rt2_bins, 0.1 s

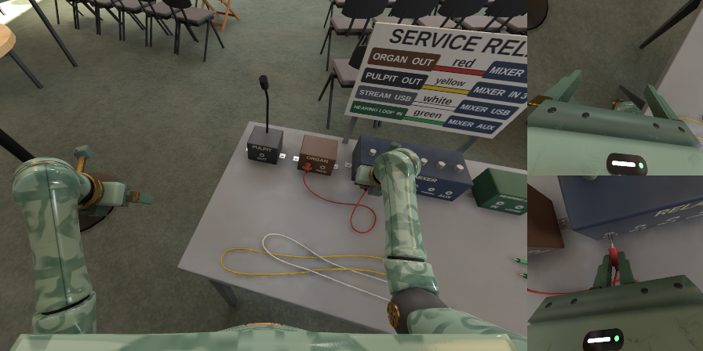R 521 -324 48, 40 -13 -91, -27 -96 2, 14. L 417 354 133, 42 0 -91, -1 -100 -1, 110. Base. Head 0 52. Camera 118 0 619, 61 0 -79, 0 -100 0

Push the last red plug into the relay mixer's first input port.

0 130 127 128 128 128 128 255 128 128 128 128 128 128 0 128 128 128 128 128
